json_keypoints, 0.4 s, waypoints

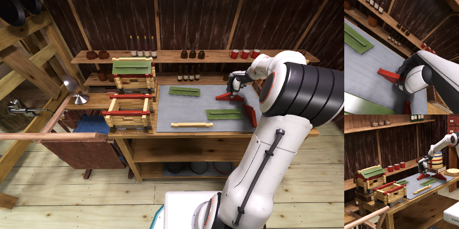R 706 -217 65, 0 0 -100, 100 -4 0, 13, tips 22 49 176, 34 83 178, 9 83 178, -14 58 83, -31 58 75. Base. Camera 21 155 634, 67 -1 -74, -1 -100 0
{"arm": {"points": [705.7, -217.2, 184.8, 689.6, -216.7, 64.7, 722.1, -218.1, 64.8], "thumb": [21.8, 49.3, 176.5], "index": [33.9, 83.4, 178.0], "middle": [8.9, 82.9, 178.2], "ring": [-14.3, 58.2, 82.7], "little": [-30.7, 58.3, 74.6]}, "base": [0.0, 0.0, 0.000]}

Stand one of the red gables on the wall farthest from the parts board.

{"arm": {"points": [697.8, -185.9, 226.7, 688.2, -185.8, 106.7, 708.2, -186.3, 106.7], "thumb": [23.2, 68.6, 169.9], "index": [31.9, 75.4, 175.4], "middle": [8.2, 72.4, 173.8], "ring": [-14.4, 60.6, 79.3], "little": [-30.9, 59.7, 72.5]}, "base": [-0.1, 0.2, 0.000]}
